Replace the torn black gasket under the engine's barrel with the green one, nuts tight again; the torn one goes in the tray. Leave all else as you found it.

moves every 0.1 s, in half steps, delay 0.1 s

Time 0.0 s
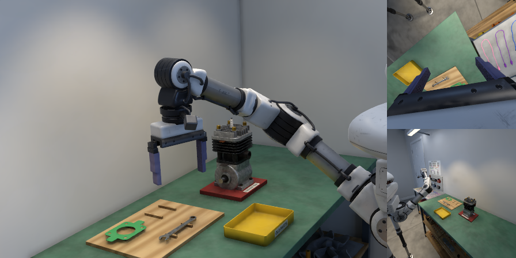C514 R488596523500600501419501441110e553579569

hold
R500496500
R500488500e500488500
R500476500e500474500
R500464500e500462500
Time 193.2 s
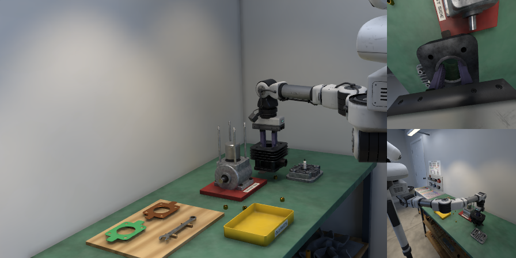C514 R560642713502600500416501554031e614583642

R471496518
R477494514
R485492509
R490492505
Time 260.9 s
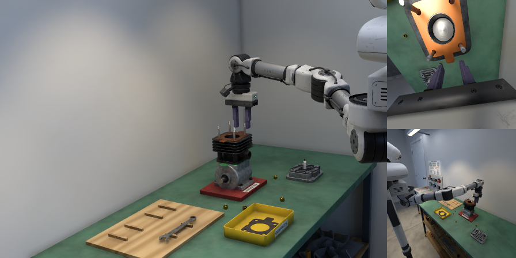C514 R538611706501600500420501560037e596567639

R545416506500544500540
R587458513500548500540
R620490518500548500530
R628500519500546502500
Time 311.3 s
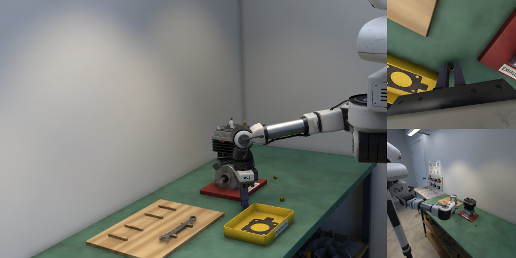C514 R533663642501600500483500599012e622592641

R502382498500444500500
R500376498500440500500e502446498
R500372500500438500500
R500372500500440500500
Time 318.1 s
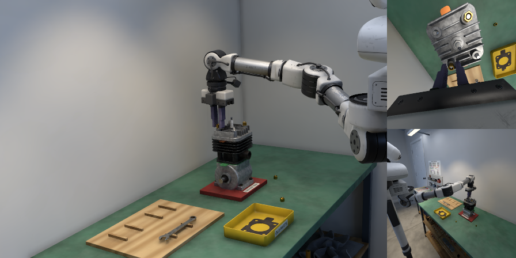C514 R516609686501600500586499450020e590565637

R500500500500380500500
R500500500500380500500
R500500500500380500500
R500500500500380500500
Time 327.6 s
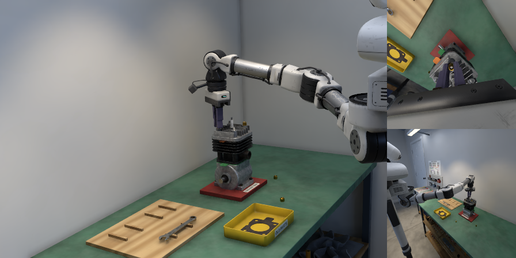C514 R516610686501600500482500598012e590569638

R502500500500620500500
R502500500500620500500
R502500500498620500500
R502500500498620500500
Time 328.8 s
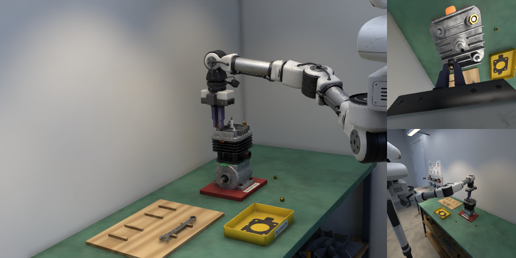C514 R516610686501600500564500423012e590565637

R500500500498612500510
R500500500500570500508
R500500500500526500500
hold
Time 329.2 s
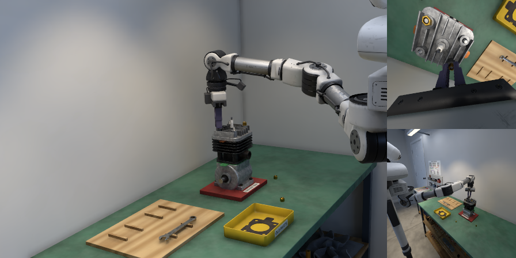C514 R516610686501600500506500400012e590564637

hold
R500500500500500500500
R500500500500492500500
R500500500500452500500
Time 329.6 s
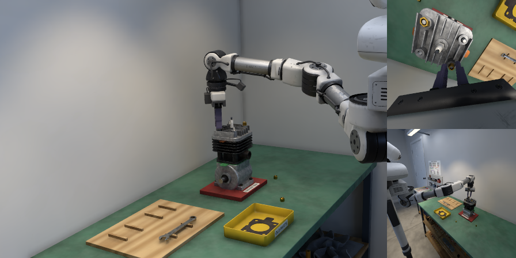C514 R516610686501600500506500400020e590564637

R500500500500408500500
R500502500500386500500
R500500500500380500500
R500500500500380500500
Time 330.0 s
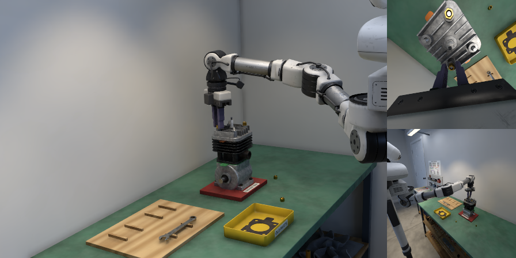C514 R516610686501600500566499425020e590565637

R500500500502380500500
R500500500500380500500
R500500500500380500500
R500500500500382500500
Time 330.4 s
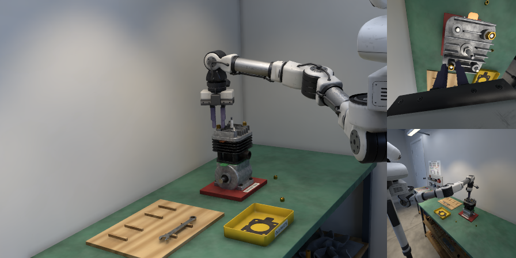C514 R516610686501600500600499502020e590566638

R500500500500382500500
R500500500500380500500
R500500500500380500500
R500500500500380500500
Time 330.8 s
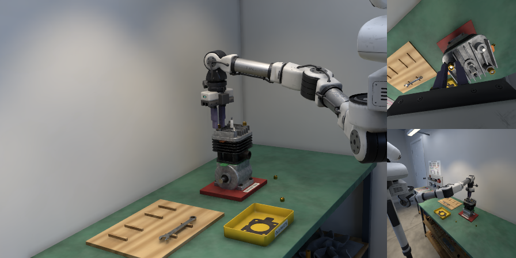C514 R516610686501600500563500578020e590568638

R500500500500380500500
R500500500500380500500
R500500500500380500500
R500500500500382500500
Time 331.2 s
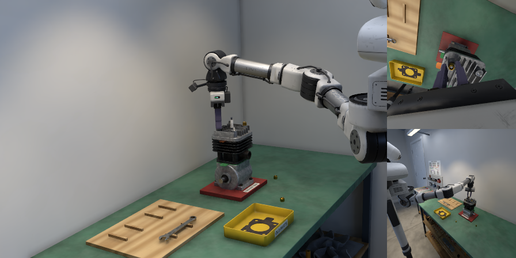C514 R516610686501600500480500598020e590568638

R500500500500382500500
R500500500500380500500
R500500500500380500500
R500500500500380500500
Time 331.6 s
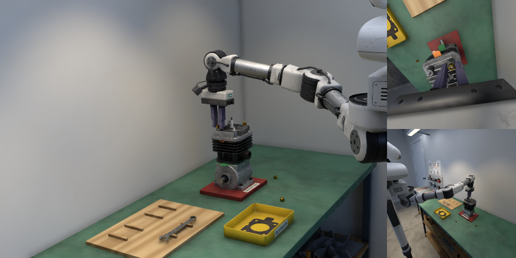C514 R516610686501600500412501548020e590569638

R500500500500380500500
R500500500500380500500
R500500500500390500480
R500500500500430500500
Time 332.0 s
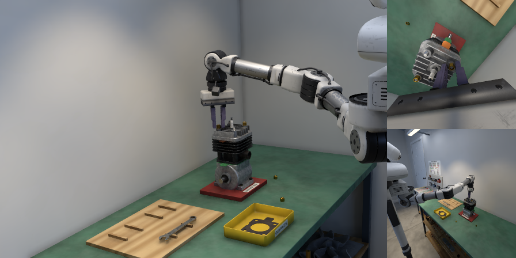C514 R516610686501600500407501464020e590570638

R500500500500472500500
hold
hold
hold
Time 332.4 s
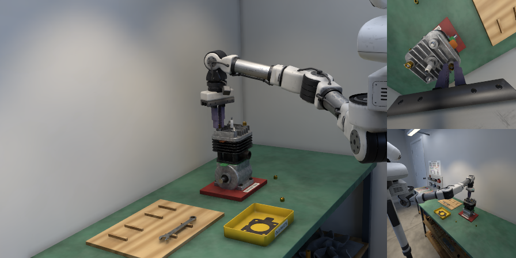C514 R516610686501600500416501445012e590570638

hold
hold
R500500500500548500500
R500500500500598500500
R500500500500618500500
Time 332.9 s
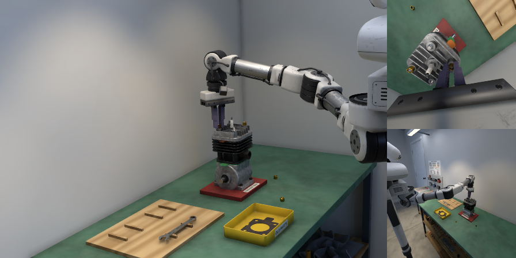C514 R516610686501600500403501476012e590570638

R500500500500618500500
R500500500500620500500
R500500500500620500500
R500500500500620500500e500504500
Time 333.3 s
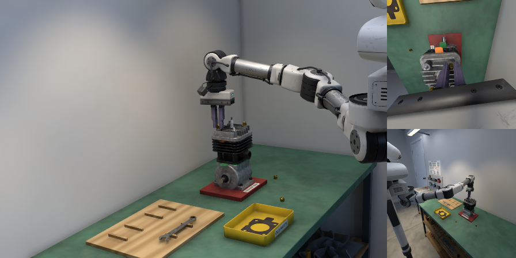C514 R516610686501600500419501559012e590569638

R502500500500620500500
R502500500500620500500
R502500500500620500500
R502500500500620502500
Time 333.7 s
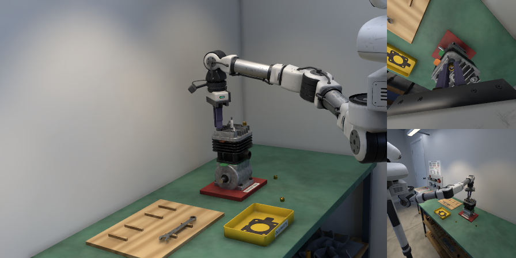C514 R516610686501600500494500600012e589569638

R502500500500618502500
R502500500500618500500
R502500500498620500500
R502500500498620500500
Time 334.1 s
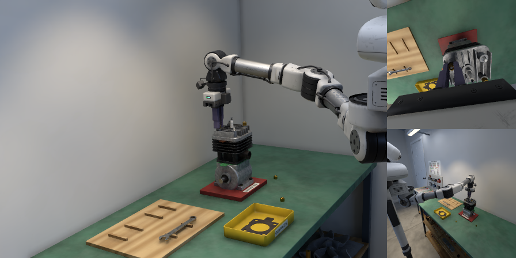C514 R516610686500600500572499569012e590568638

R502500498498620500500
R502500498500620500500
R502500498498620500500
R500500498498620500500
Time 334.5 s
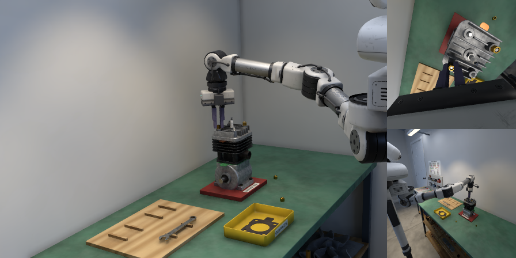C514 R516610686500600501599500489012e590566638

R500500498498620500500
R500500498498618500500
R500500498498618500500
R500500500498620500500
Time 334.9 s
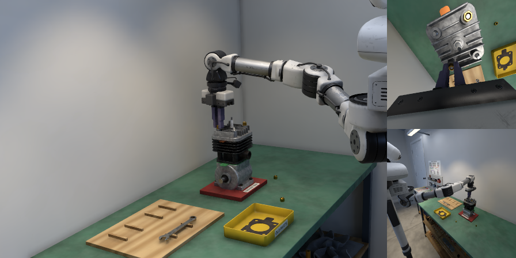C514 R516610686500600500556500417012e590565637

R500500500498612500510
R500500500500572500508e500502500
hold
hold
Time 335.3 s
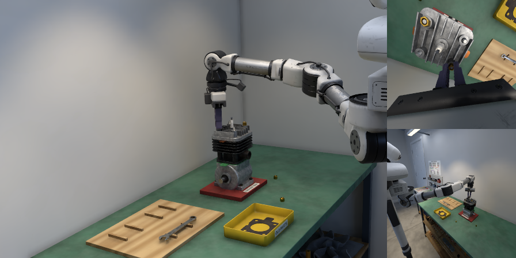C514 R516610686501600500505500400017e590564637

hold
hold
R500500500500492500500
R500500500500452500500
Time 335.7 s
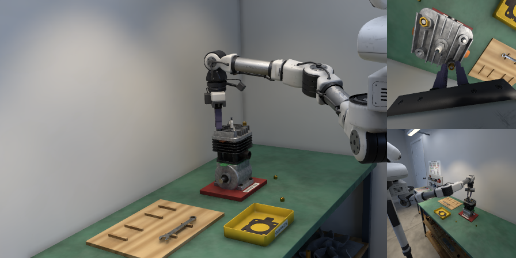C514 R516610686501600500508500400020e590564637

R500500500500408500500
R500500500500386500500
R500500500500382500500
R500500500500380500500
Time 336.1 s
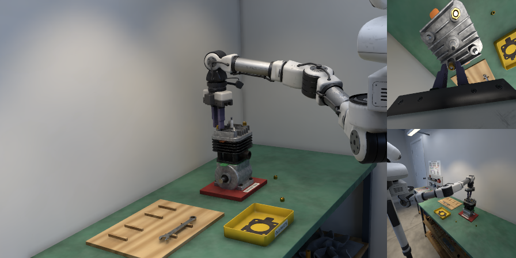C514 R516610686500600500573500432020e590566637

R500500500500380500500
R500500500502380500500
R500502500502380500500
R500500500500380500500
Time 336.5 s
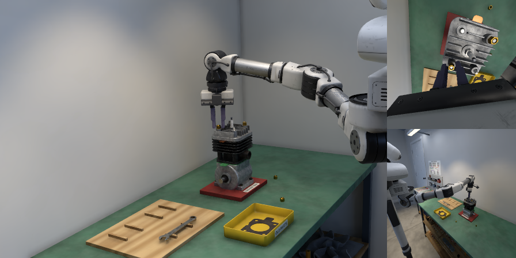C514 R516610686501600500599499513020e590567638

R500500500500380500500
R500500500500380500500
R500500500502382500500
R500500500500382500500
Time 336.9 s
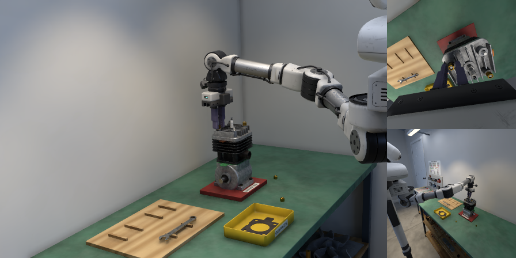C514 R516610686501600500554499584020e590568638

R500500500500380500500
R500500500500380500500
R500500500500380500500
R500500500500380500500
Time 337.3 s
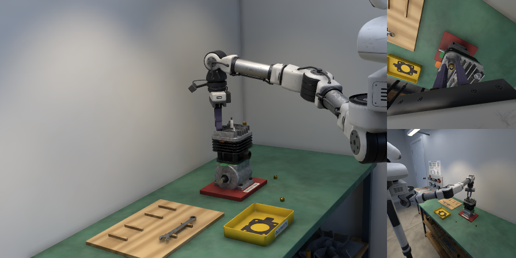C514 R516610686501600500470500595020e590569638

R500500500500380500500
R500500500500380500500
R500500500500382500500
R500500500502382500500
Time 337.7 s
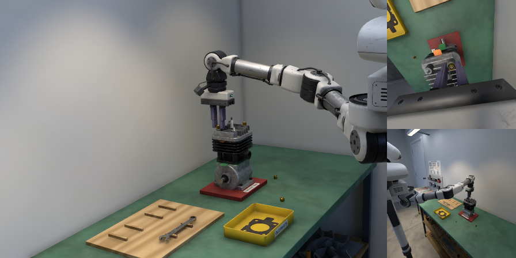C514 R516610686501600500408501539020e590570638

R500500500502380500500
R500500500500380500500
R500500500500388500480
R500500500500428500500
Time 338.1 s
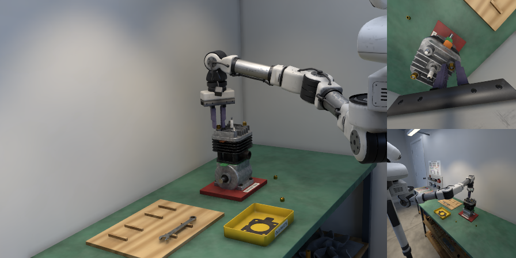C514 R516610686500600500410501456020e590570638

hold
hold
hold
hold
R500500500500508500500
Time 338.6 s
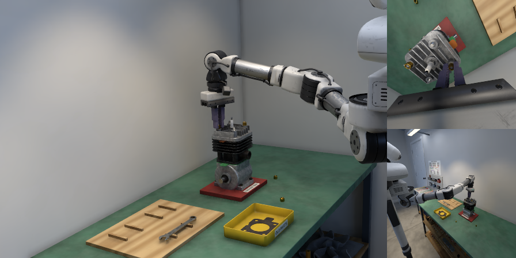C514 R516610686500600500416500446012e590570639

R500500500500546500500
R500500500500588500500
R500500500500608500500
R500500500498612500500
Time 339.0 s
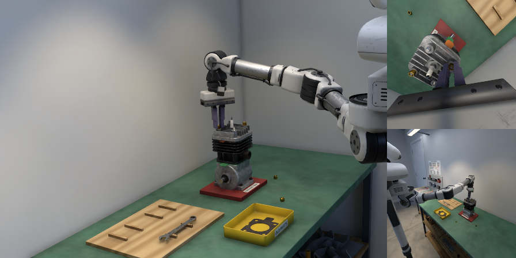C514 R516610686501600500401501485012e590570638

R500500500498614500500
R500500500500614500500
R500500500500612500500
R502500500500612500500
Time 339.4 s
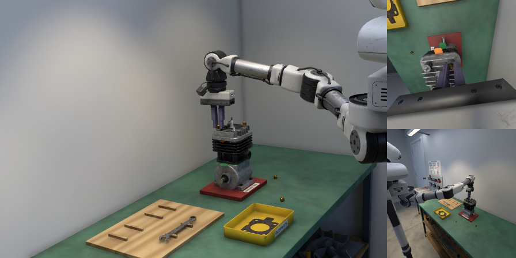C514 R516610686501600500422500563012e590569638

R502500500500614500500
R502500500500614500500
R502500500500614500500e500504502
R502500500500614500500
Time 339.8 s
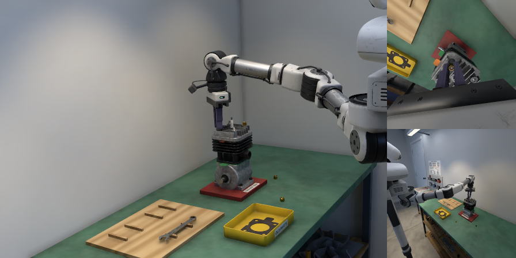C514 R516610686501600500493500600012e590568638

R502500500500614500500
R502500500500614500500
R502500500500612500500
R502500500500612500500
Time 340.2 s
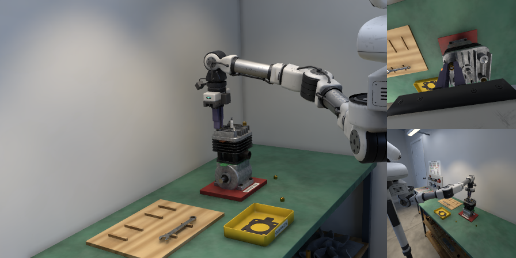C514 R516610686501600500569499572012e590568638

R502500498500614500500
R500500498500614500500
R500500498500614500500
R500500500498606502500
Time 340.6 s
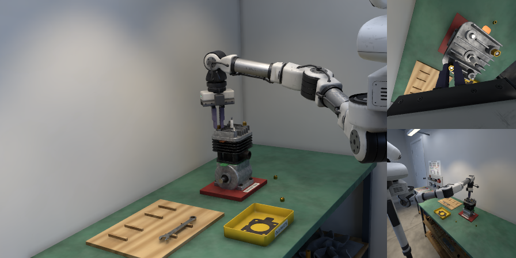C514 R516610686501600501600499498012e590567638

R500500500498568502500
R500500500500526500500
hold
hold
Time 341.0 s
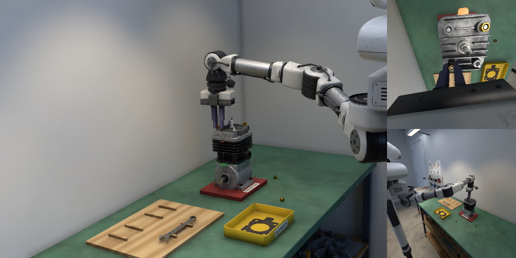C514 R516610686501600500591500459012e590566638

R500500498500542500500
R500500498500580500500
R500500498500580500500
R500500500500560500500
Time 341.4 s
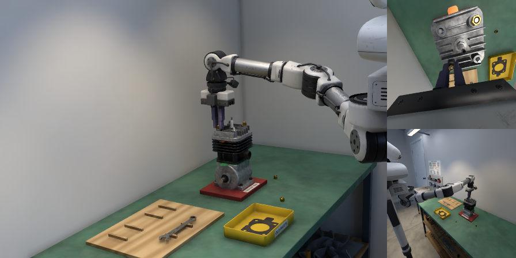C514 R516610686501600500572500431012e590565637

R500500500500536500500
hold
hold
hold
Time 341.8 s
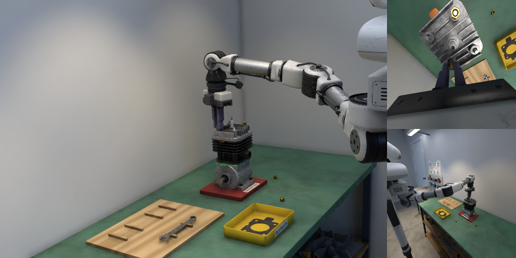C514 R516610686501600500556500417013e590565637

R502500500500502500510
R502500500500502500507
hold
hold
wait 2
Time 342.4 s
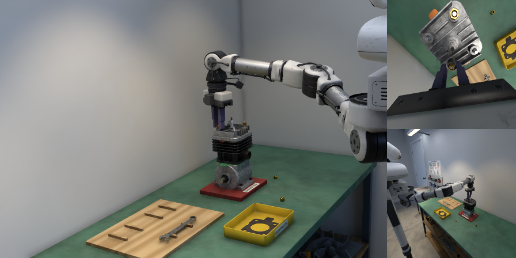C514 R516610686501600500555500417020e590565637

R498486500500492500500
R498462500500480500500
R513444491500464500504
R538444477500448500500
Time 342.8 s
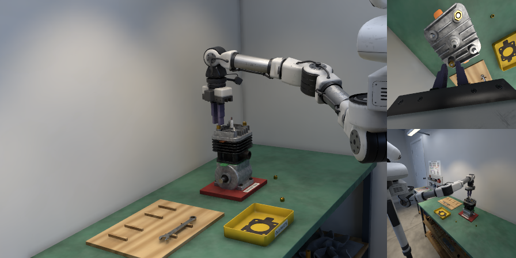C514 R517603685501600500567500426020e590562636

R565458462500440500500
R588480448500438500500
R601496439498436500500e631504501
R607502437498436500500
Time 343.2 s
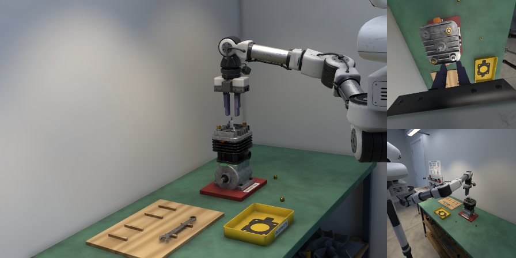C514 R533598676500600501593500462024e613559637

R605502437498438500500
R603504437498438500500
R595512442500436498500
R582528451500436498500e590508468
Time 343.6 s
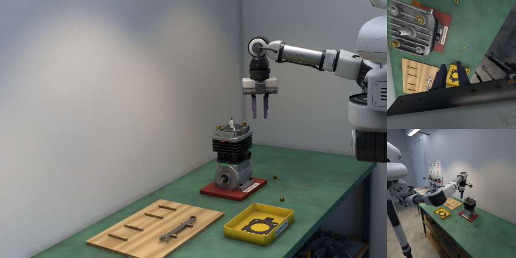C514 R555599663500600501600500508024e637562633

R563550463498436498500e570514474
R546570472498438498500
R529590484498438500500
R513606493498438500500
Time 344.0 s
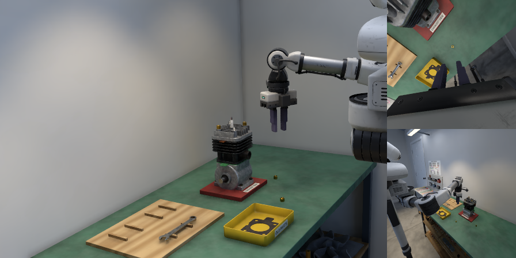C514 R565613656500600500586500551024e650569629

R504616498500436500500
R500620500500436500500
R500620500500438500500
R500620500500438500500
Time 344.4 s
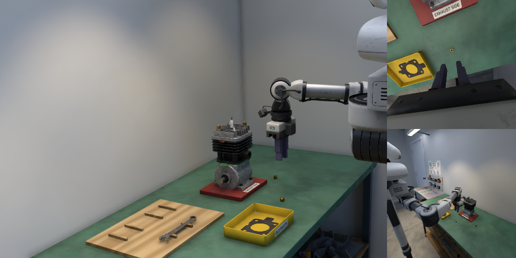C514 R566638656500600500554500584024e652584630

R500614500500442500500
R500602500500452500500
R500572500502468500500
R500532500
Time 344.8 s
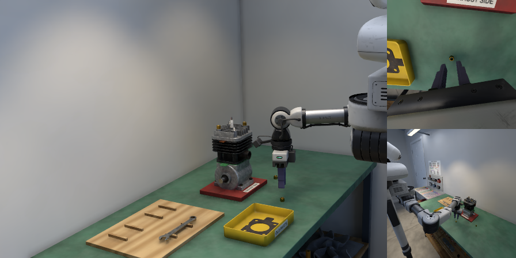C514 R566659656501600500521500598024e651594630

R500506500
hold
hold
R500516502498500500496
R500530502
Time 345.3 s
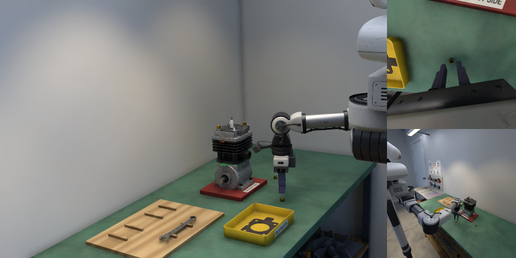C514 R566660656501600501520499598024e651595630

R500538500
R500534500
R500526500
R500514500
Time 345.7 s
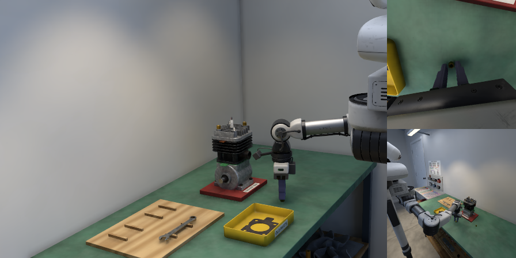C514 R566668656501600500520500598020e651598630

R500506500
hold
hold
R500500500500500500480
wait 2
